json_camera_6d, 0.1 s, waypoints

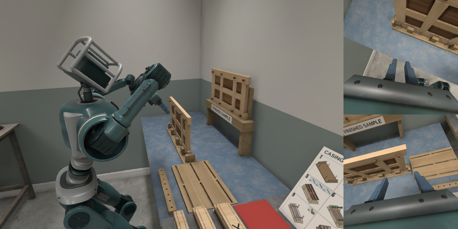R -33 -29 1121, 63 68 38, 21 32 -92, 70. L -212 -75 1433, 34 76 55, 39 42 -82, 22. Base. Camera 692, -3 -94 -33
{"right": {"position": [-0.033, -0.029, 1.121], "rotation": [0.748, -0.661, -0.052, 0.214, 0.315, -0.925], "gripper": 0.070}, "left": {"position": [-0.212, -0.075, 1.433], "rotation": [0.854, -0.496, 0.155, 0.392, 0.418, -0.820], "gripper": 0.022}, "base": [0.000, 0.000, 0.000]}

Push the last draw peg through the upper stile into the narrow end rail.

{"done": true}
